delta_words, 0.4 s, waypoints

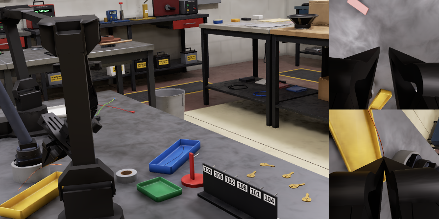R -319 417 1109, -59 77 22, -66 -62 43, 0. L -292 331 1495, 0 100 -3, 100 0 -9, 13. Camera 497, -2 26 97, 100 6 0

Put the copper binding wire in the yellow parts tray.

R right 1 down 42 tipaway 1 cw 1 tipleft 1 L right 0 tipaway 0
